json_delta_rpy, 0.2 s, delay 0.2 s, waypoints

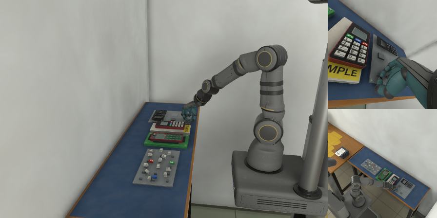R 383 -230 10, 0 0 -100, 86 -52 0, 2, tips 15 27 91, 16 47 93, 6 36 57. Base. Camera 277 1026 538, 17 -92 -35, -98 -18 0

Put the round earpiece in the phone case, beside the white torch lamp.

{"arm": {"position": {"x": 34.5, "y": 57.5, "z": 30.3}, "rotation": {"roll": 9.2, "pitch": 3.0, "yaw": -3.2}, "grip": 0.00, "thumb": {"thumb_x": 0.1, "thumb_y": 2.8, "thumb_z": -1.3}, "index": {"index_x": 0.2, "index_y": -3.2, "index_z": -2.4}, "middle": {"middle_x": 0.0, "middle_y": 0.0, "middle_z": 0.5}}, "base": {"forward": 0.4, "left": 0.5, "turn_left": 0.0}}
